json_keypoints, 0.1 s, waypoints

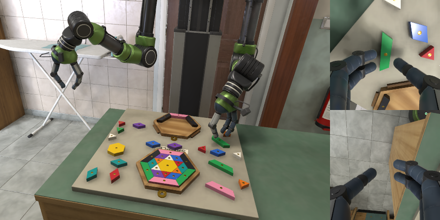R 395 -478 979, 0 0 -100, -23 97 0, 27, tips 0 -23 145, 12 22 147, -12 22 147. L 471 123 892, 0 0 -100, 66 -75 0, 27, tips 0 23 146, 12 -22 147, -12 -21 146. Base. Camera 1164 7 1307, -89 -11 -45, -15 99 5
{"right": {"points": [395.2, -477.8, 1098.8, 400.4, -500.9, 978.7, 389.7, -454.7, 978.8], "thumb": [0.0, -22.6, 145.3], "index": [11.5, 21.9, 146.9], "middle": [-11.5, 21.8, 146.6]}, "left": {"points": [471.3, 123.7, 1012.4, 486.5, 105.8, 892.4, 455.4, 141.2, 892.4], "thumb": [0.0, 22.7, 145.6], "index": [11.5, -21.7, 146.7], "middle": [-11.5, -21.2, 146.4]}, "base": [0.0, 0.0, 0.000]}

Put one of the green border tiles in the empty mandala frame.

{"right": {"points": [394.6, -478.0, 1099.0, 400.0, -500.4, 979.0, 388.8, -454.9, 979.1], "thumb": [0.0, -21.8, 145.2], "index": [11.5, 21.4, 146.9], "middle": [-11.5, 22.5, 146.6]}, "left": {"points": [472.7, 124.5, 1012.1, 488.3, 107.2, 892.1, 457.4, 142.2, 892.1], "thumb": [0.0, 22.6, 145.5], "index": [11.5, -21.0, 146.6], "middle": [-11.5, -21.1, 146.3]}, "base": [-0.1, -0.3, 0.000]}
